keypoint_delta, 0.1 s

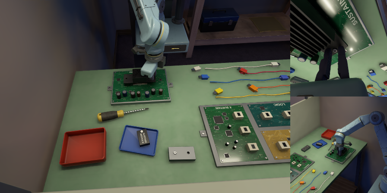R 21 519 518, 0 100 0, 41 0 91, 15. Camera 570, -2 79 61, 100 3 0

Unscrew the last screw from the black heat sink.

R502500498486500510513500489
